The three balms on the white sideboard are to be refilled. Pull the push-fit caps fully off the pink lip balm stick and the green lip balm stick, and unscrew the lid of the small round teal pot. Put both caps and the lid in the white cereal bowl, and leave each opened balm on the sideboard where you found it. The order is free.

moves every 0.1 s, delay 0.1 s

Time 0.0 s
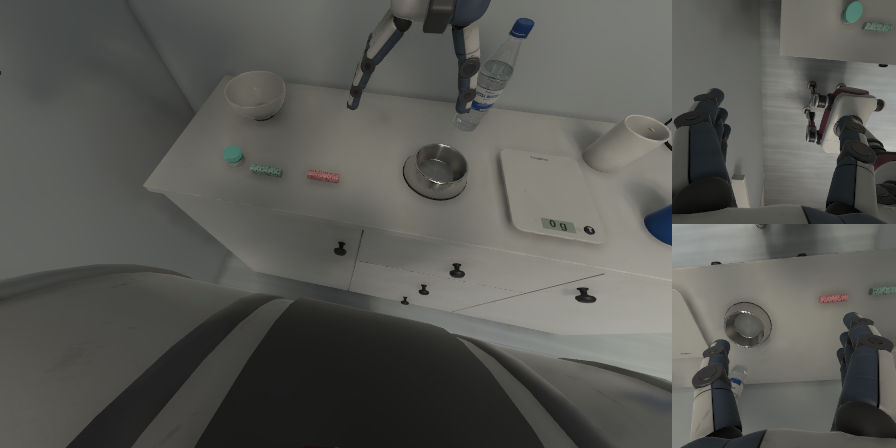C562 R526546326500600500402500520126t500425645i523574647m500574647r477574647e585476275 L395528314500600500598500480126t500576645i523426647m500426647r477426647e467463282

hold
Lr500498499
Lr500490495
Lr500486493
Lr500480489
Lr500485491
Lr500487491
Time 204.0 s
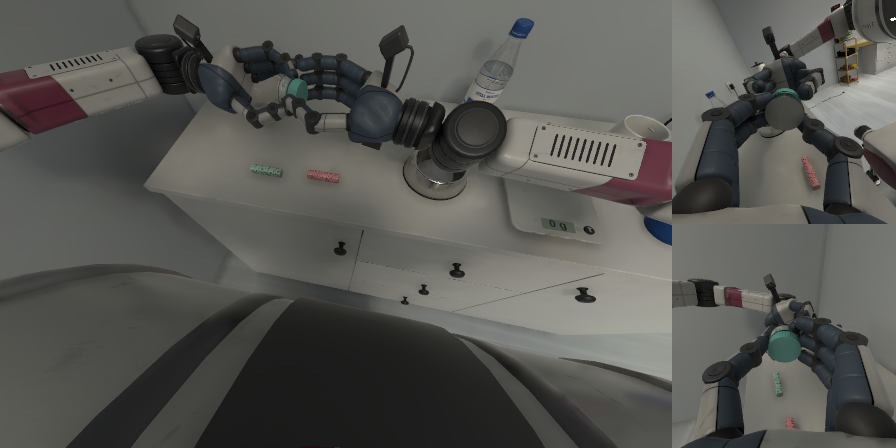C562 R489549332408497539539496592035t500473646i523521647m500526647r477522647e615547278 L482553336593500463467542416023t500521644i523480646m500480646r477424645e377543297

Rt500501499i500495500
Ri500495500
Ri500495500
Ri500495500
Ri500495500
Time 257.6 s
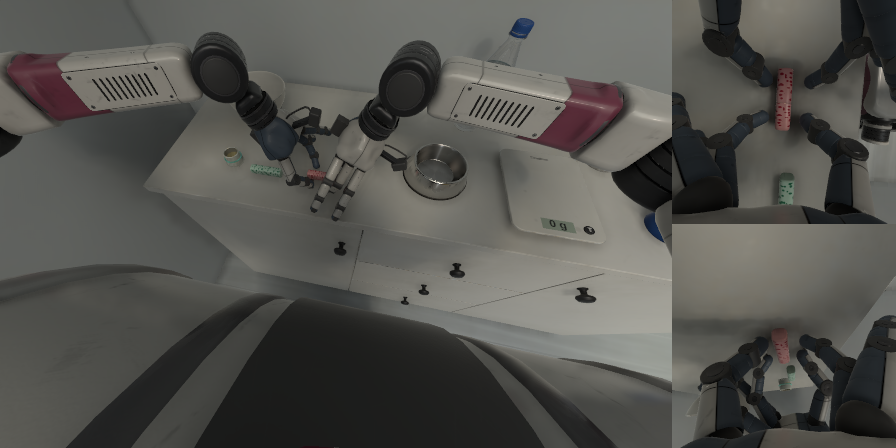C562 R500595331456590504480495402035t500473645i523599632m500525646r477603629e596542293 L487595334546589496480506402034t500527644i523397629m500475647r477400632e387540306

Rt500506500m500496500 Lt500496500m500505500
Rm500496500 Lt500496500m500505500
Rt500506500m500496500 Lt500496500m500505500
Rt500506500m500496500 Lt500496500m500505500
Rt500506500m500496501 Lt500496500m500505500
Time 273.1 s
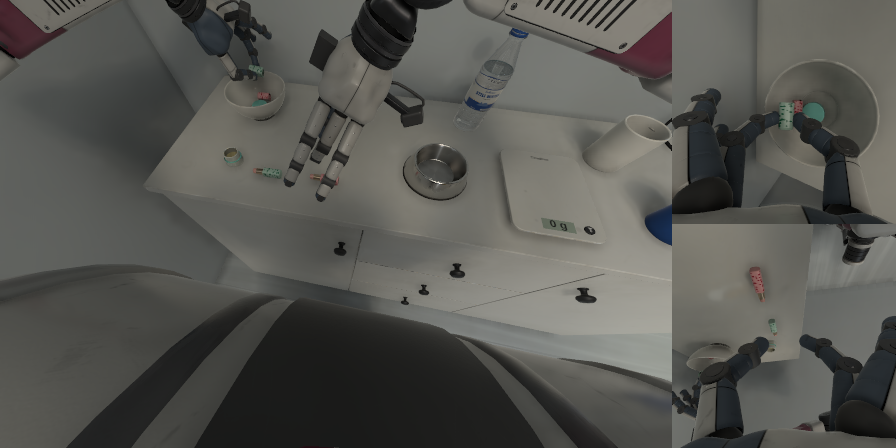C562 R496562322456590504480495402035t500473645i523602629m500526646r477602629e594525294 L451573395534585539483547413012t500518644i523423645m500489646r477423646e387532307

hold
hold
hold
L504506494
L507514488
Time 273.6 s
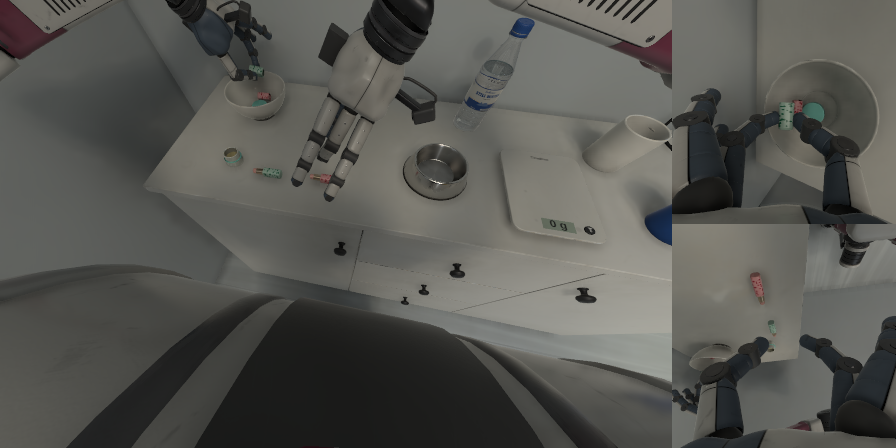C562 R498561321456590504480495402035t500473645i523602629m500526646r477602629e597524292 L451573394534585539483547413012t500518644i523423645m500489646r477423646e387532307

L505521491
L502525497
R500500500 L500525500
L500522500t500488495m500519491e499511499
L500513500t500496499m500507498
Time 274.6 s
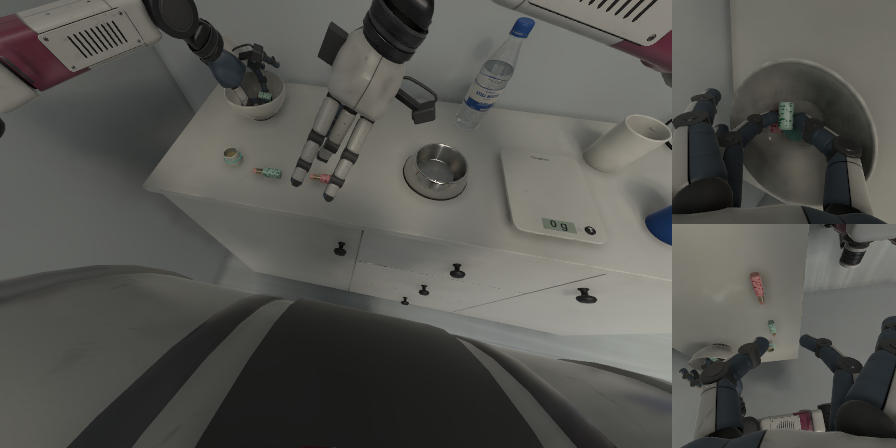C562 R497561320456590504481494402035t500473645i523602629m500526646r477602629e596524292 L453587391534585539483547413018t500521645i523423645m500485647r477423646e385537305

Lt500503500i500486492r500483491
Lt500501500i500483489m500495500r500483490
Lt500499500i500487491r500487491
Li500490493r500490492
hold
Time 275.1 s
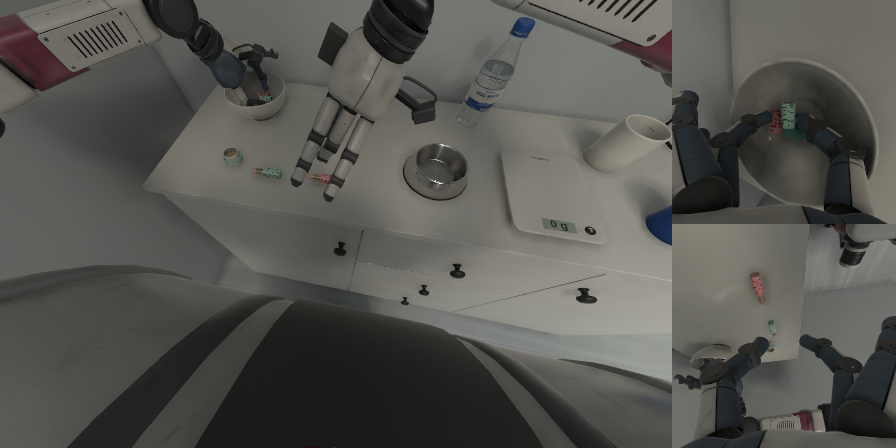C562 R497561320456590504481494402035t500473645i523602629m500526646r477602629e596524292 L453587391534586539483547413027t500524645i523404634m500479647r477403634e385537305

Li500495496r500496496
hold
hold
L500486500r500499499
L500470499t500504500i500499499m500496500
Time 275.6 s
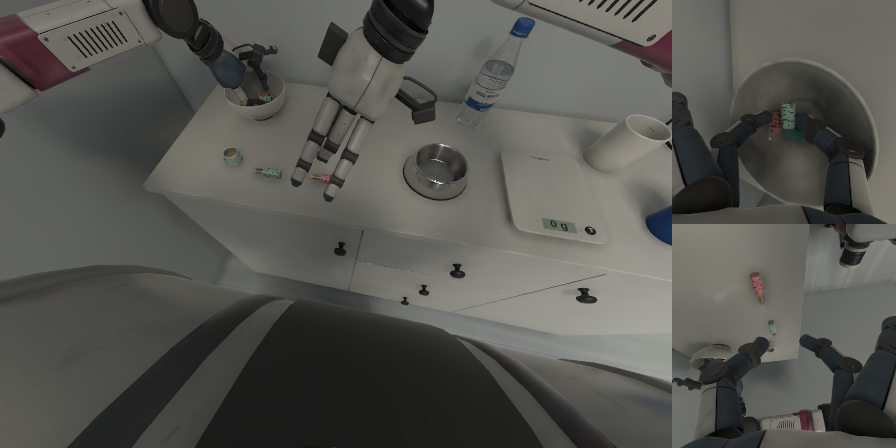C562 R497561320456590504481494402035t500473645i523602629m500526646r477602629e596524292 L453586391534586539483546413027t500523645i523398630m500479647r477398629e385537305

L499458493t500511500m500488500
L497455486t500511500m500489500
L494459475e486488487
L493465465e481492481
L493473467
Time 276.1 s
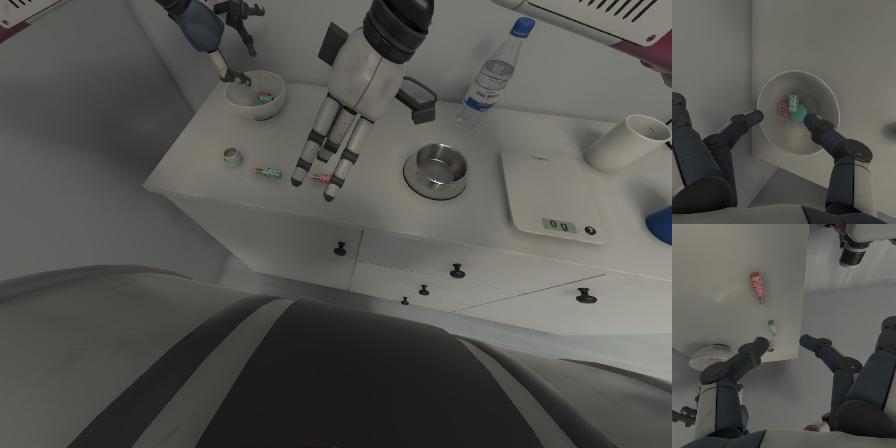C562 R497561321456590504481494402035t500473645i523602629m500526646r477602629e596524292 L452567385534585539483547413047t500533645i523398629m500468647r477398629e381530302

L495480475
L497491486
hold
hold
hold
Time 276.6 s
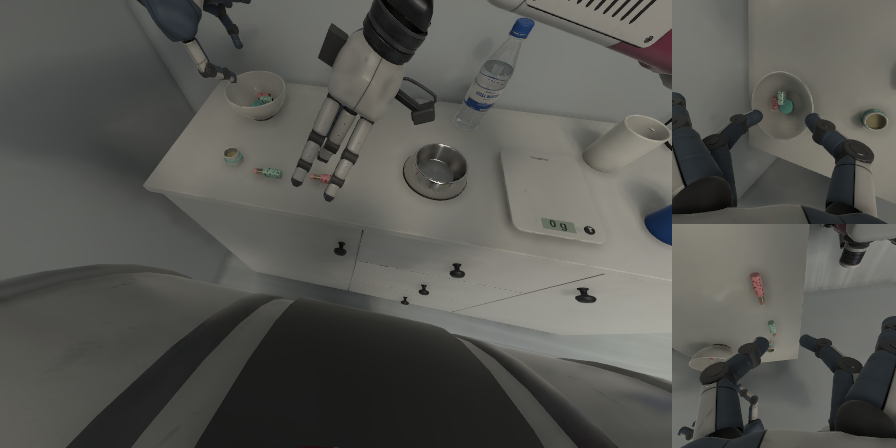C562 R497561321456590504481494402035t500473645i523602629m500526646r477602629e597524292 L449558374534585539483547413050t500535645i523398629m500467647r477398629e376527296

hold
hold
hold
hold
hold
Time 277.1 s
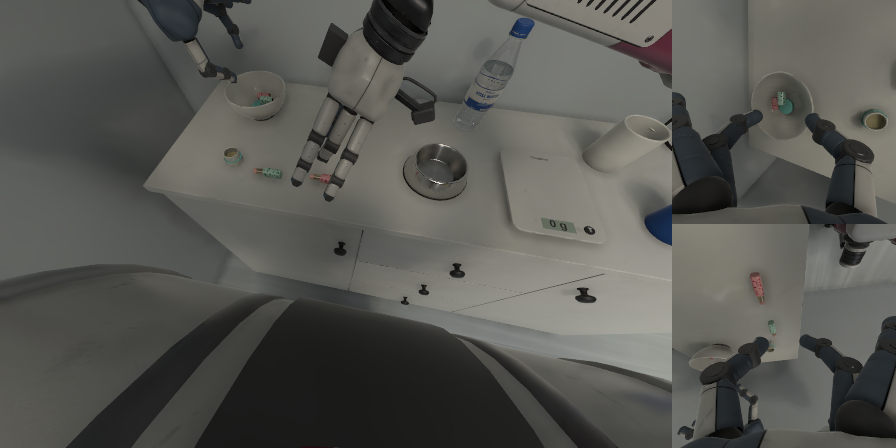C562 R497561321456590504481494402035t500473645i523602629m500526646r477602629e596524292 L449558374534585539483547413050t500535645i523398629m500467647r477398629e376527296

hold
hold
hold
hold
hold
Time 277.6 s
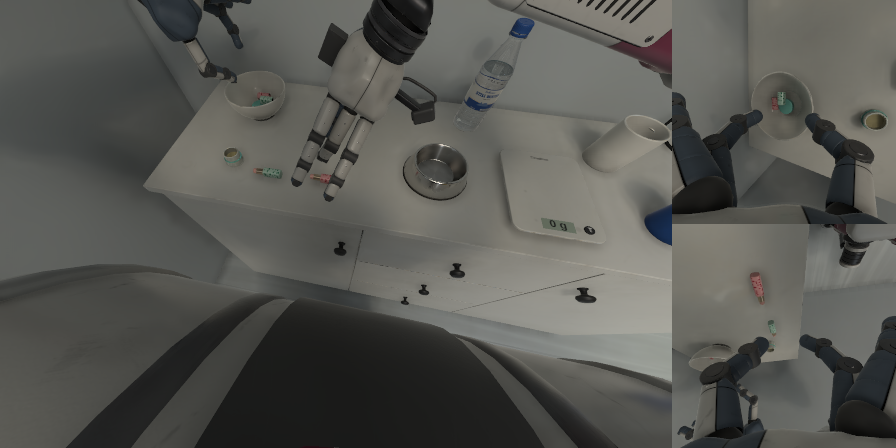C562 R497561321456590504481494402035t500473645i523602629m500526646r477602629e596524292 L449558374534585539483547413050t500535645i523398629m500467647r477398629e376527296

done
